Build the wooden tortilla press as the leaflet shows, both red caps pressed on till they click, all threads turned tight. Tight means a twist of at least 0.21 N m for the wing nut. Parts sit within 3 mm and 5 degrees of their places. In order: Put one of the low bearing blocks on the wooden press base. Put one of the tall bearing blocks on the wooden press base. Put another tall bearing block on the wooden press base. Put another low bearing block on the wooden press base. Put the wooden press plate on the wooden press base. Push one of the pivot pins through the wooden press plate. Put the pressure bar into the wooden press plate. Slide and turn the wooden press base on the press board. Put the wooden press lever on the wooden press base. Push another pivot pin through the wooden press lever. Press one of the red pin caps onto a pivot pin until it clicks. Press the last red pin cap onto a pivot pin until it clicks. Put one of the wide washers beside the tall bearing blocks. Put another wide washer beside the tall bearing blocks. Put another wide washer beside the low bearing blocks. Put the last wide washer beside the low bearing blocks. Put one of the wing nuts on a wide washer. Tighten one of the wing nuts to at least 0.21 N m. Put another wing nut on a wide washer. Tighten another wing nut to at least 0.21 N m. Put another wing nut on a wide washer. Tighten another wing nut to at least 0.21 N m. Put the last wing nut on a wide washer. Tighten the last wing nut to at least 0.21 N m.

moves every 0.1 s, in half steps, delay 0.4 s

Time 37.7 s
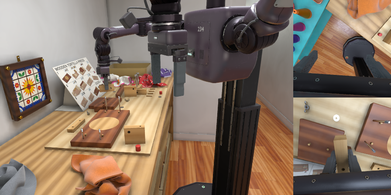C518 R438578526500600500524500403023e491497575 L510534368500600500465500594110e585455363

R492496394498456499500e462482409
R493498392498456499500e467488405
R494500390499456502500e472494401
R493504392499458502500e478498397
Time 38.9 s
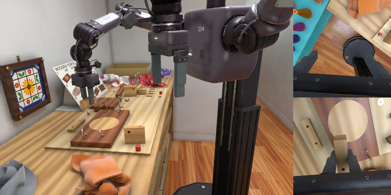C518 R433575459500600501592500461023e472484516 L510534367500600500465500594110e586455363

R500506493500494500500
R502500501499498502500
hold
hold
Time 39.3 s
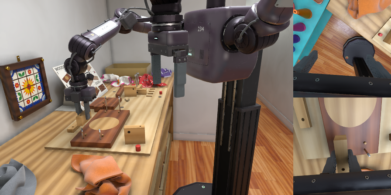C518 R431586442500600500599500484023e474491500 L510534367500600500465500594110e586455363

hold
hold
R501500505
R500500507
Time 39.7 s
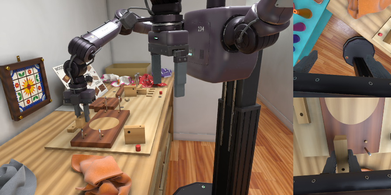C518 R431587440500600500599500486023e474492498 L510534367500600500465500594110e586455363

R500500507
hold
hold
hold
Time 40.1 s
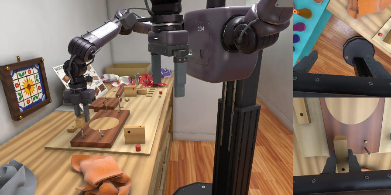C518 R431587440500600500599500486023e474492498 L510534367500600500465500594110e586455363

R502500504
R502504504
R502508504
R502508504
R502508504
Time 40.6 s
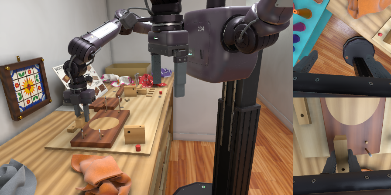C518 R431587441500600500599500486023e474492498 L510534367500600500465500594110e586455363

R503508502
R502510504
R502510504
hold
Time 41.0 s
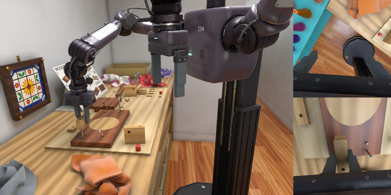C518 R431589441500600500599500486023e474493498 L510534367500600500465500594110e586455363

hold
R502498504
hold
R502500504
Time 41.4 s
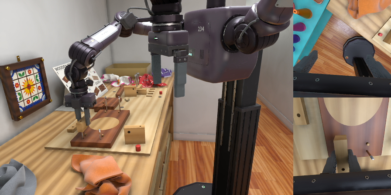C518 R431591441500600500599500486023e473494498 L510534367500600500465500594110e586455363

R502514504
R502528504
R502538504
R502542504
R502532504
R501516505e503526490
R502504504
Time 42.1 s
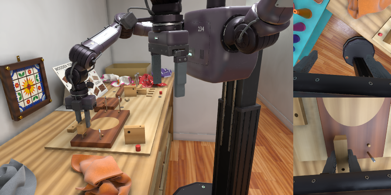C518 R431594441500600500599500486023e473497498 L510534367500600500465500594110e586455363

hold
hold
hold
R502502504500500500517
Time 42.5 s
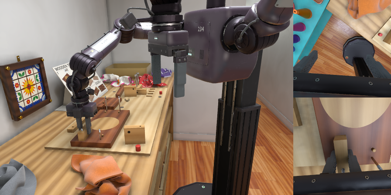C518 R431601441500600500599500486023e473502497 L510534367500600500465500594110e586456363

R502500504
hold
hold
R502500504
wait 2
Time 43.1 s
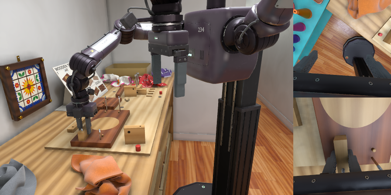C518 R431601441499600500599501486023e473502497 L510534367500600500465500594110e586456363

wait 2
R502478504
R502456504
R507438504500496500500
R515432502500488500500
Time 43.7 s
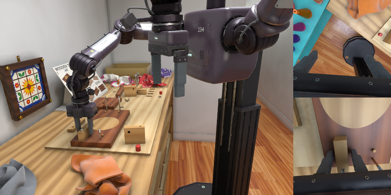C518 R431601441499600500599501486040e473502497 L510534367500600500465500594110e586456363

R536448498501468498500
R558472496501448498500
R569490496500436500500
R576496496500428500500
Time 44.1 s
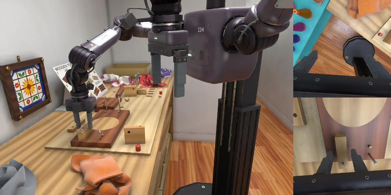C518 R431593441499600500599501487040e473497499 L510534367500600500465500594110e586456363

R579500495500426500500e508468502
R579500495500426500500
R577500494501428498500
R578500492501428498500
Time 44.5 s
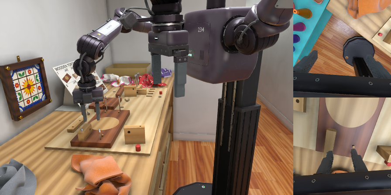C518 R442586440500600500597500523040e473489503 L510534367500600500465500594110e586456363

R577500494498428499500
R576500496498428499500
R574498496500430500500e516476479
R567498495500438500500
